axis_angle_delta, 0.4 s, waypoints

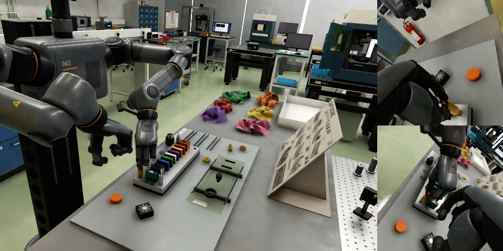R 488 -260 190, 0 0 -100, 10 99 0, 15, tips 18 25 108, 26 68 109, 6 44 75, -13 40 67. L 470 -105 94, 3 -4 -100, -59 80 -5, 0, tips 17 -35 123, 25 -60 125, 6 -44 122, -14 -43 56. Base. Camera 888 -691 545, -38 83 -40, 89 44 7

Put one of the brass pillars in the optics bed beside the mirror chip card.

right position: 0.0 0.0 0.0; rotation: -0.29 -0.93 0.25 0.2; thumb: 0.0 -0.1 0.0; index: 0.0 0.0 0.0; middle: 0.0 0.0 0.0; ring: 0.0 0.0 0.0
left position: -0.1 0.0 -0.2; rotation: 0.05 -0.03 -1.00 0.7; gripper: 0.0; thumb: 0.3 -1.6 -0.5; index: -0.1 1.4 -0.5; middle: 0.0 0.2 -0.1; ring: 0.0 0.0 0.0
base: 0.0 0.0 -0.1
